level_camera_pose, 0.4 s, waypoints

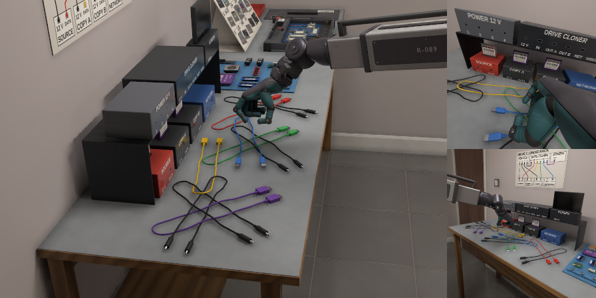R 50 683 1462, -13 89 -43, -92 4 38, 11, tips 18 27 104, 18 69 105, 6 37 87, -9 31 78, -19 32 70. Base. Camera 777, -2 46 89, 100 4 0
R512671616487589457408504538011t500500500i500500500m500500500r500500500l500500500 B500500500

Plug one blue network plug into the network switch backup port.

R505685606485588454408504539012i499500500l501500499
